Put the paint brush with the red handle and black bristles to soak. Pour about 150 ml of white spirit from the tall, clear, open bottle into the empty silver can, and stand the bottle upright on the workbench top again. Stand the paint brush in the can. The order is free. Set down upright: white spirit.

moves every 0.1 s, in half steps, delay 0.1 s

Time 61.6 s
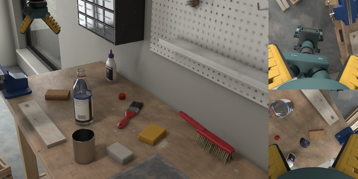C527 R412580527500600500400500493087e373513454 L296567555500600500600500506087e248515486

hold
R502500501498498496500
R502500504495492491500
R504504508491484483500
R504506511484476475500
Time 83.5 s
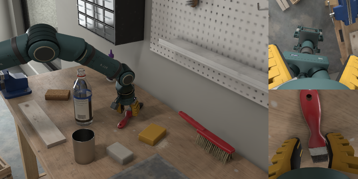C527 R495662524509597524406500535043e430571472 L297567555500600500600500506087e248515486

R497520510
R497532510500502500500
R498534509500502500500
R500530503
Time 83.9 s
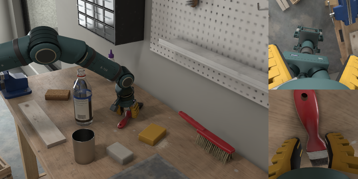C527 R495666525509597524407500537043e430574473 L296567555500600500600500506087e248515486

R500520500
R500512500
R500504500
R500502500500500500490
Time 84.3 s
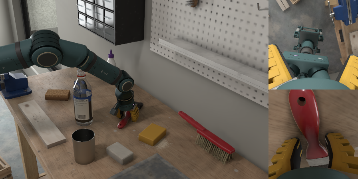C527 R495670526510597524407500537043e431577474 L296567555500600500600500506087e248515486

R500502500500500500460
R500502500500500500490
R500502500500500500490
R500502500500500500490
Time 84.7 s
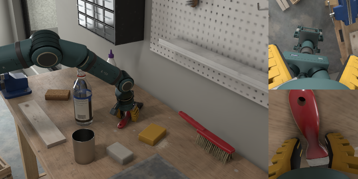C527 R495670526510597524407500537043e431577474 L296567555500600500600500506087e248515486

R503502500500500500464
R503502500
hold
hold
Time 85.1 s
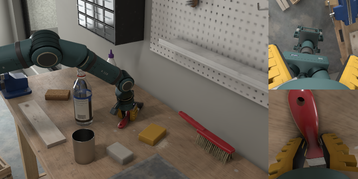C527 R495669526509597524407500537025e431577474 L296567555500600500600500506087e248515486

hold
hold
hold
R500496500
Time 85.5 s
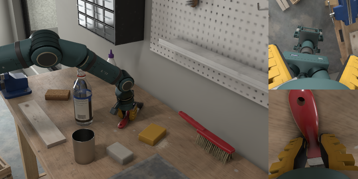C527 R495669526509597524407500537021e431577474 L296567555500600500600500506087e248515486

R500484500
R502470501
R500464500e496480492
R500472500e496484489
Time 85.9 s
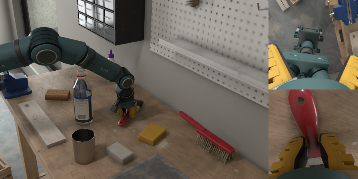C527 R495665526509597524407500537021e431575474 L297567555500600500600500506087e248515486

hold
R499500502500500500500
hold
R498498499
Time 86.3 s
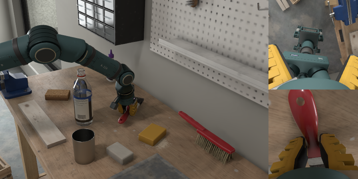C527 R495663526509597524407500537021e430573472 L297567555500600500600500506087e248515486

R494488488
R489476476497500500500
R481456459486500504500
R474442443475500509500
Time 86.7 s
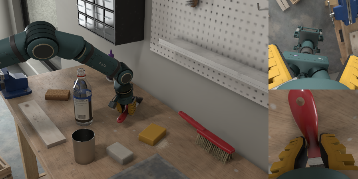C527 R493660523509597523407500537021e429569471 L297567555500600500600500506087e248515486

R468428428463498511500
R462422419453496514500
R460418415452496515500
R460418415452498515500
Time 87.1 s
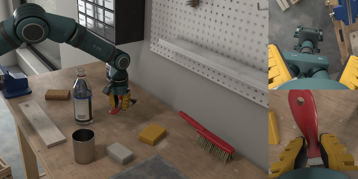C527 R486645508501600496406503535021e423556471 L297567555500600500600500506087e248515486

R460420415454498517500
R460420412454498517500
R460422412454498517500
R458424411451498517500
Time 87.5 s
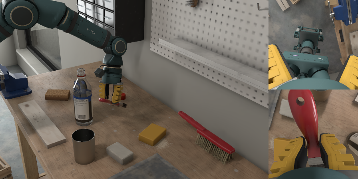C527 R479631492493595469406503533021e417546472 L297567555500600500600500506087e248515486

R456426411449498519500
R454432413449498519500e481474492
R455438415448498520500
R455446421448498520500
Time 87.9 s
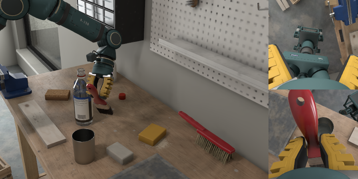C527 R469614472482574436405503530021e411539471 L297567555500600500600500506087e248515486

R458462434452498518500
R465474447458500515500
R470488461471500510500
R475496470484500508500
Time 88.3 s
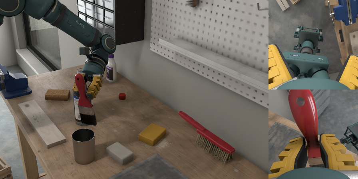C527 R462607460476551417404501528021e409536471 L296567555500600500600500506087e248515486

R485500483
hold
hold
hold
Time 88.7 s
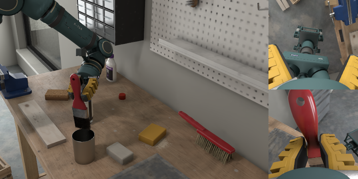C527 R458607456474544414404500528021e409535470 L296567555500600500600500506087e248515486

R499512502
R500528503498500499500
R502548507497500500500
R504560508
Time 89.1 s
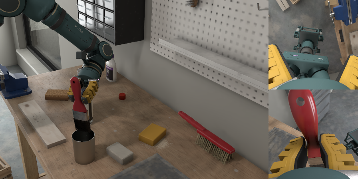C527 R458611456475544414404500528021e410537471 L296567555500600500600500506087e248515486

R502566504
R500564500503500500500
R500564497506500499500e522530497
R500562497507500498500
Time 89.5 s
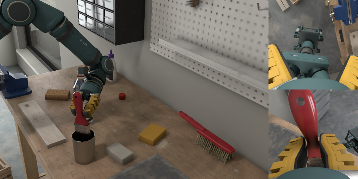C527 R459624457474544414404500529021e415544473 L296567555500600500600500506087e248515486

R500554497508500496500
R498540499508500496500
R498528496510500497500
R498520496508500499500
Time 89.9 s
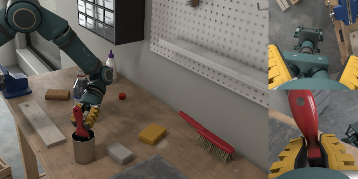C527 R459634456475549416404500529021e419549473 L297567555500600500600500506087e248515486

R499516494507500498500
R499512494507500498500
R498506496
hold
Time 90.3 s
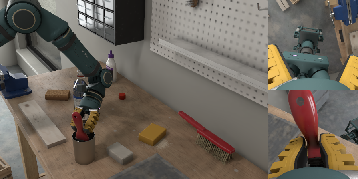C527 R458638455476553419404500529021e419549472 L297567555500600500600500506087e248515486

hold
hold
R500498500500500500540
R500498500501500498540
